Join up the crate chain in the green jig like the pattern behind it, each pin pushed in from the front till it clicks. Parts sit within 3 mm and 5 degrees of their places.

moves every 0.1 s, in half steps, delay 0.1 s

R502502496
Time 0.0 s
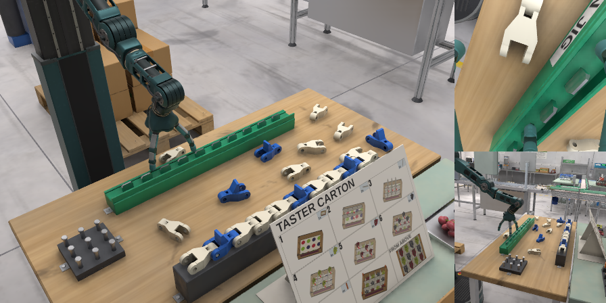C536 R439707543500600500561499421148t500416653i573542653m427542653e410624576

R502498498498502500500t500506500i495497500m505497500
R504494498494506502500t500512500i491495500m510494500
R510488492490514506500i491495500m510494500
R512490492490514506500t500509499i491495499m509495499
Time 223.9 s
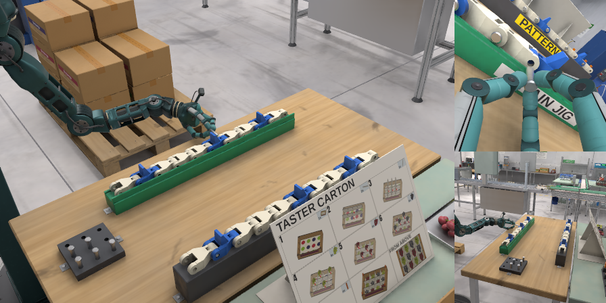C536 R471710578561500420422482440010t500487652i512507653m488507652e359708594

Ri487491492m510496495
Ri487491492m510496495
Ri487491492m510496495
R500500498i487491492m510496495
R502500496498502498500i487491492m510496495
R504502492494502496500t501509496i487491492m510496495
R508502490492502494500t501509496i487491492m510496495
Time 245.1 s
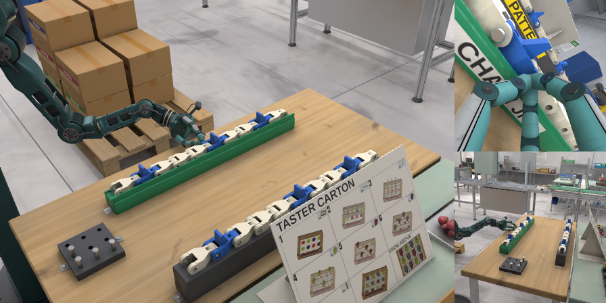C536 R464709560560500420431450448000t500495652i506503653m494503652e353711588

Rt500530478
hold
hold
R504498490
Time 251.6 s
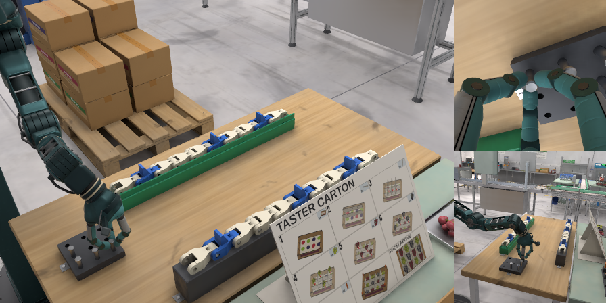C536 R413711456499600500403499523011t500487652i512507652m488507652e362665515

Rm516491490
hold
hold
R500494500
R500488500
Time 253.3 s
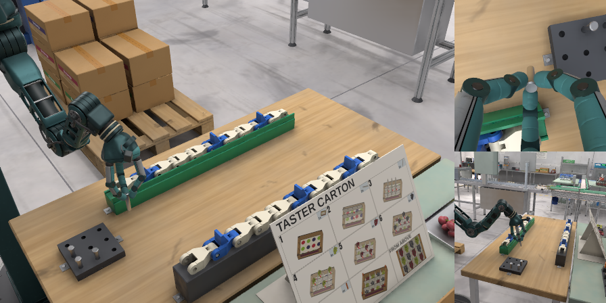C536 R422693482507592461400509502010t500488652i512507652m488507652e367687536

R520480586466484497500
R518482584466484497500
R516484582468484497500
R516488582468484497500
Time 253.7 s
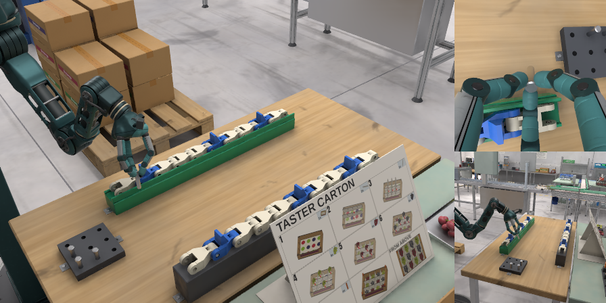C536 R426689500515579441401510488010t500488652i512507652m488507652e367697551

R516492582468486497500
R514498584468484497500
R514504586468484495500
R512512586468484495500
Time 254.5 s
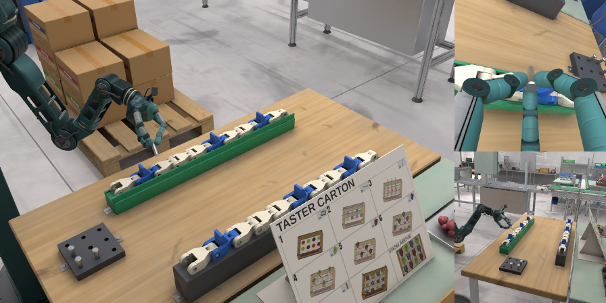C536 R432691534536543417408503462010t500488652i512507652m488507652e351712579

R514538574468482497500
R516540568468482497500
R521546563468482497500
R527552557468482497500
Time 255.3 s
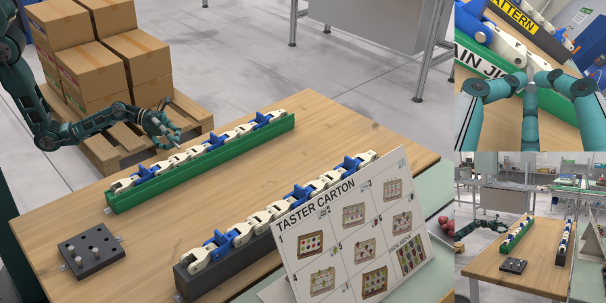C536 R443708558558504418420485443010t500488652i512507652m488507652e332717585

R512514504
R504504500
hold
hold
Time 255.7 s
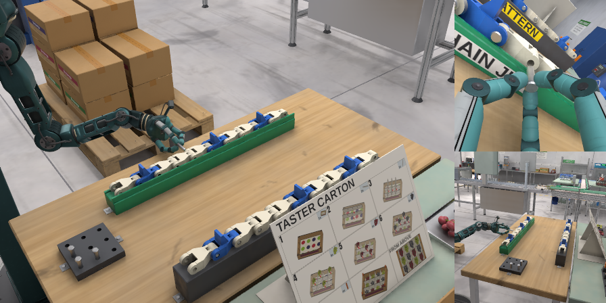C536 R445711559560500420421482441010t500488652i512507652m488507652e332717585

R502500498
R504500496500502500500
R508500492498502498500
R510498488498504498500
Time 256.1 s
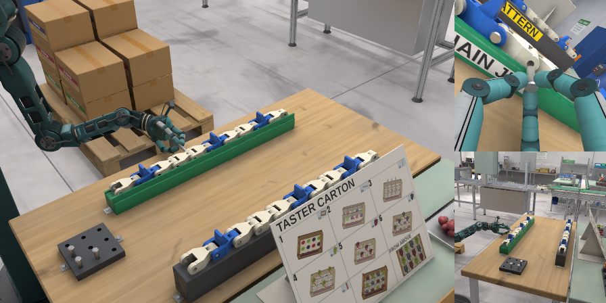C536 R446710558559500420421482442010t500488652i512507652m488507652e333717585

R510498486
R510498488500502500500
R510500486
R510500484
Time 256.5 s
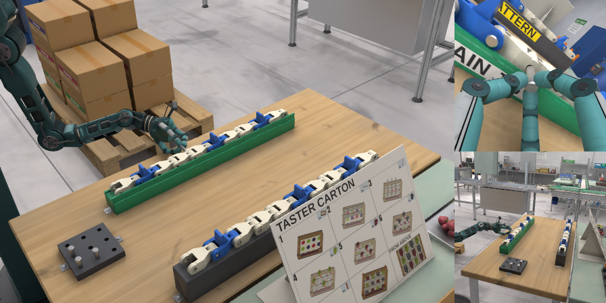C536 R448710555558499419420482443010t500488652i512507652m488507652e335716585

R512500484
R512500484
R510500486
R506500490
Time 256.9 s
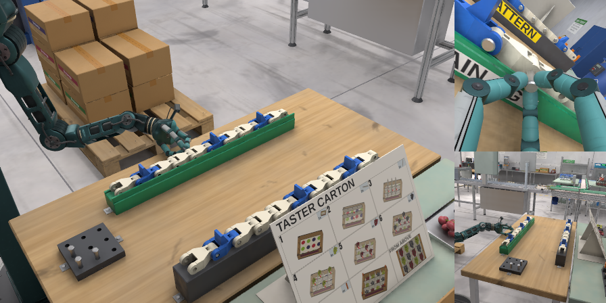C536 R451710552558499418420482443010t500488652i512507652m488507652e338716584

hold
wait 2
Rt500506497i492496496m508495495
Rt500501500i499500500m501500500
Rt500499500i501500500m499500500
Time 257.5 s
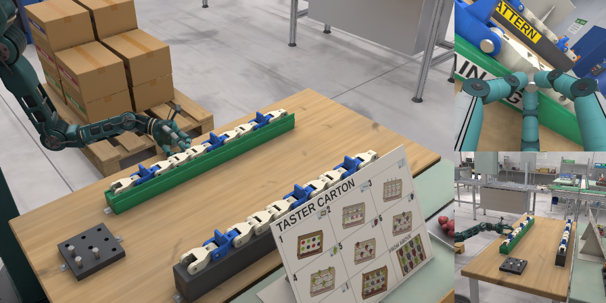C536 R451710551558499419420482443010t500488652i512507652m488507652e338716584

Rt500498500i501501500m499501500
Rt500498500i502501500m499501500
Rt500497500i502501500m498501500
Rt500496500i503502500m497502500
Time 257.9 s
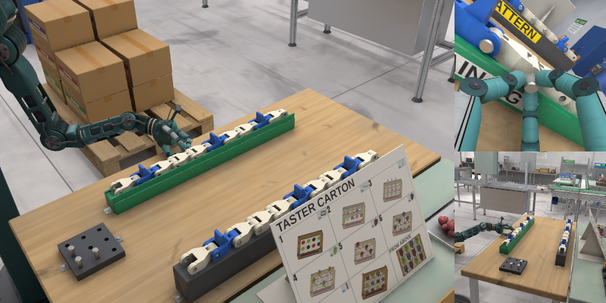C536 R451710551558499418420482443015t500485652i514508652m486508653e338716584

Ri502501500
Rt500497500
Ri501501500
R498500504
R494500510498500502500
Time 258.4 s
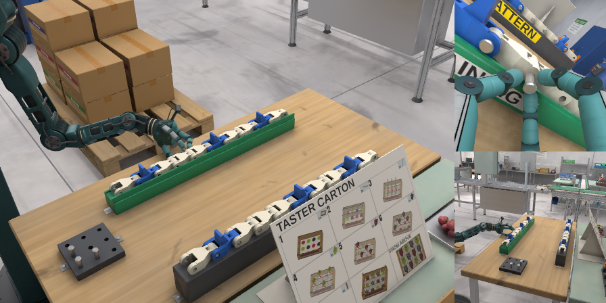C536 R451710551558499418420482443021t500481652i516509652m483510653e338716584

R490498514494500508500
R488496512488498518500
R488496510483498526500t500505500i496498500m504497500
R490496510479498530500
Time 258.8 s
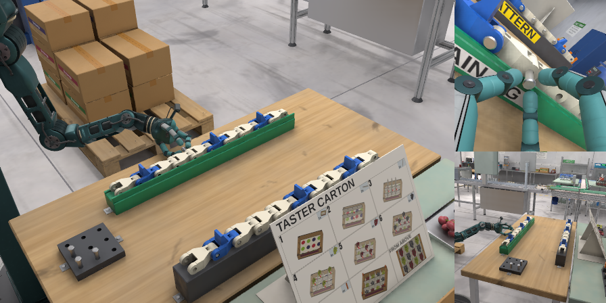C536 R450710553558499419421475444022t500481652i517510652m483510653e337716584

R494496508481498528500m505497500
R496496506485498522500t500505500i496498500m505497500
R498496504490498514500t500505500i496498500m505497500
Ri496498500m505497500
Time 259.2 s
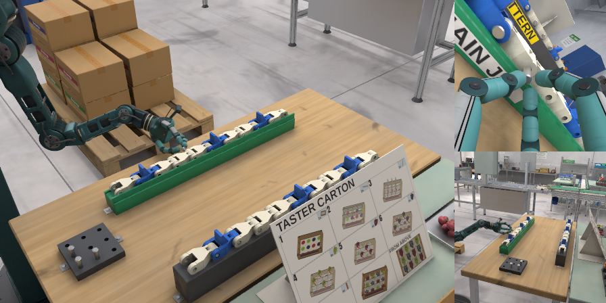C536 R448709555560500420428455447013t500485652i513508652m487507653e337716585

Rt500505500i496498500m505497500
R502500496t500505500i496498500m505497499
R506500490t500505500i496498500
R510500484i496497500
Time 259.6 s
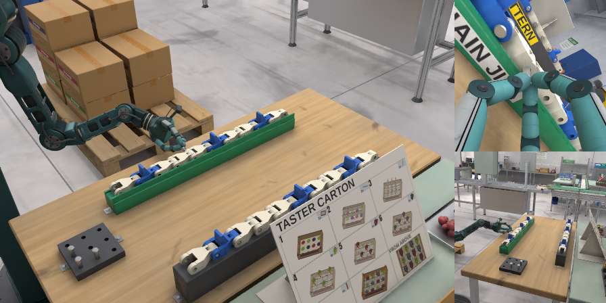C536 R448709555560499420431450448001t500492653i509505653m493504653e337716585

R512500482t500503499i498499499
R514500480t500510495i489494493m513493493
R517500476t500521487i476486481m526485481
R519502472t500530478i466480467m536479466
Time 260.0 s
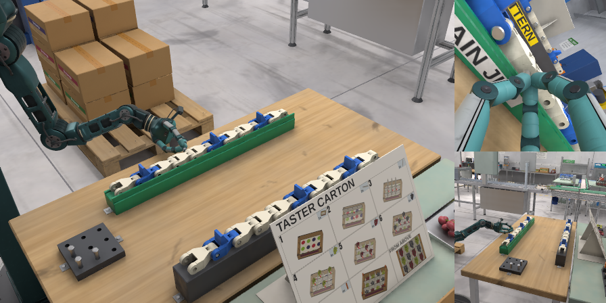C536 R450709553561499420431450448000t500493653i507504653m493504653e339716584

R519502474t500530478i466480467m536479465
R515500476
R510500482i467481468
hold
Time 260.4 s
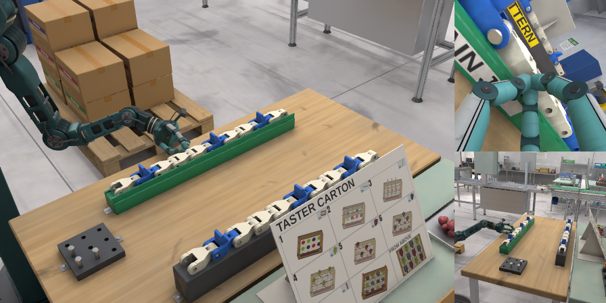C536 R452709550561499420431450448000t500494652i506503651m495503652e341715584

R508500484500502500500
hold
hold
R504500490
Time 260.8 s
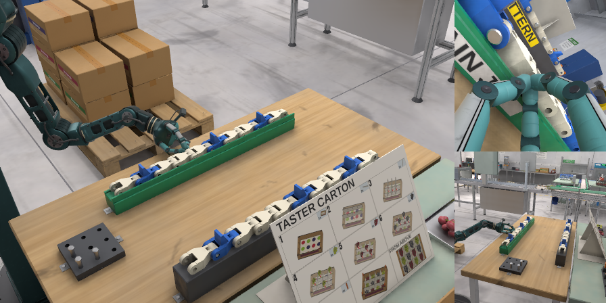C536 R452709550560500420431450448000t500494652i506503651m495503652e341715584

R500500496t500529479i467481469m535480467
R490500510t500519486i476486480m525485478
R475498521502502500500t500500496i496498494m505497493
R462488517508504502500t500486500i511506501m489506500
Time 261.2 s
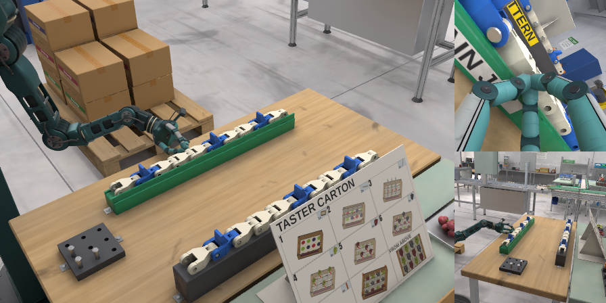C536 R451709551560500420430451448000t500494652i506503651m495503652e340715584

R452474501516508502500t500485501i513507502m487507501
R449462475526512503500t500488502i511506503
R447456453532516505500
R449454439534518505500
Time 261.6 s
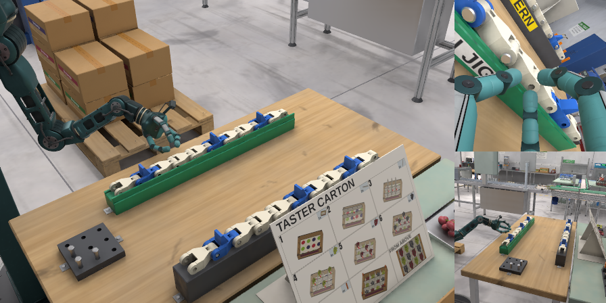C536 R441704549555512417428457446023t500479652i517510653m483510653e336716584

R450454435534518505500
R450456435534518505500
R452458431534518505500
R454466427534518507500
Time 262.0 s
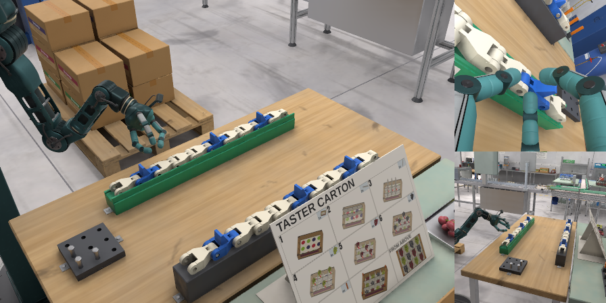C536 R431696537545532417424466445025t500479652i518510653m482511653e342715581

R454472423534518507500
R456478419534518505500
R460486417534518505500
R462494415534518507500
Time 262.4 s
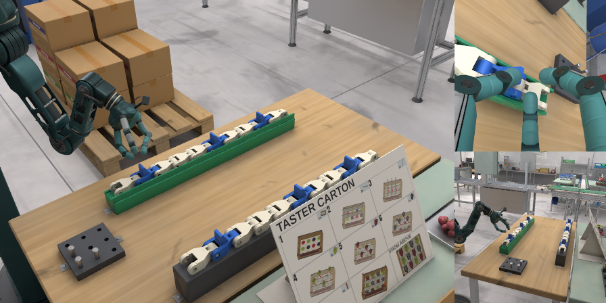C536 R420690520533556424417478448025t500479652i518510653m482511653e353710571

R464500413534518507500
R466506411534518505500
R466512409536516505500
R464514407536516505500
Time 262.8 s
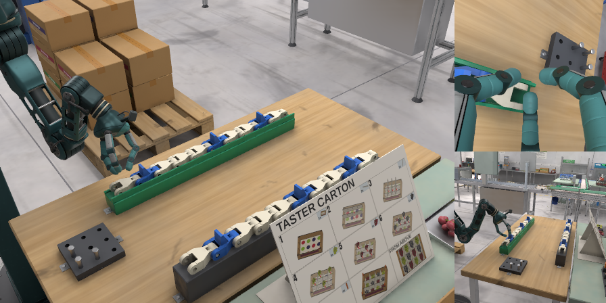C536 R412691502521574437412486455025t500479652i518510653m482511653e359703554

R464516407534516505500
R466516411534516507500
R466516413534514507500
R464516413534514505500
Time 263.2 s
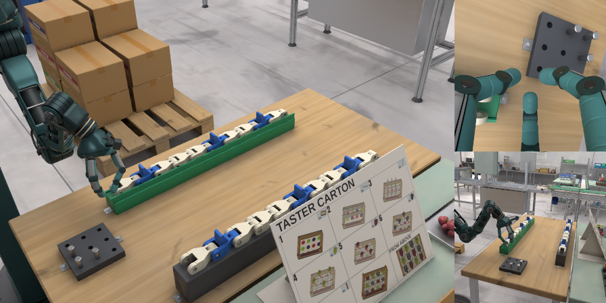C536 R405695483511589456408493462025t500479652i518510653m482511653e357695537

R460518411534516505500
R458518411534516505500
R458516413534516505500
R460516417532514505500
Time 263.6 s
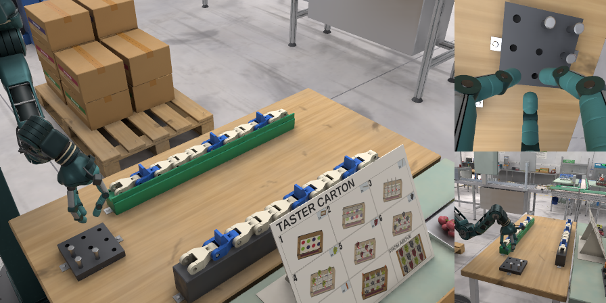C536 R396699465504598479404498472025t500479652i518510653m482511653e353683522

R462516425530514505500
R469514445522510503500
R479508465514506500500
R490504484506504500500
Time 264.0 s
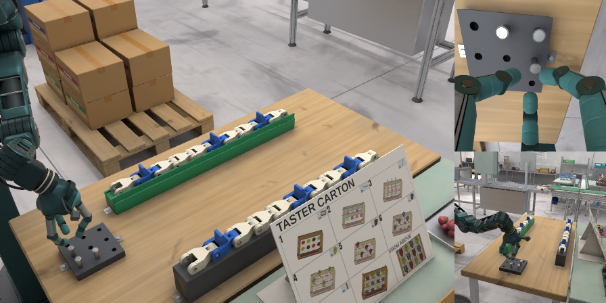C536 R389702453500600497402500479025t500479652i518510653m482511653e350665509

hold
R502502500
hold
hold
